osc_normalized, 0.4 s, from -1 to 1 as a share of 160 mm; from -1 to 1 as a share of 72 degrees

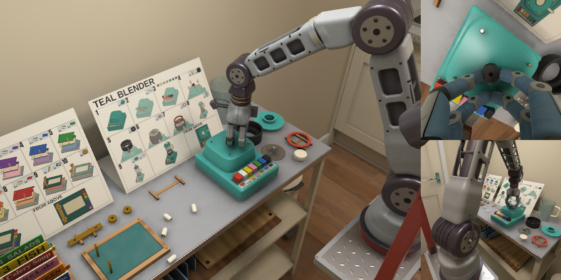R 793 134 116, 2 0 -100, 57 -82 1, 22, tips 18 -18 147, 18 19 147, -18 6 142, -18 -8 143. Base. Camera 139 881 924, 56 -54 -63, -68 -73 2

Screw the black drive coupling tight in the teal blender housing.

[-0.015, 0.035, 0.002, 0.000, -0.001, -0.246, 0.91, 0.001, -0.007, 0.004, -0.006, -0.003, -0.003, 0.000, -0.009, 0.000, 0.000, 0.006, 0.001, 0.000, 0.000, 0.000]
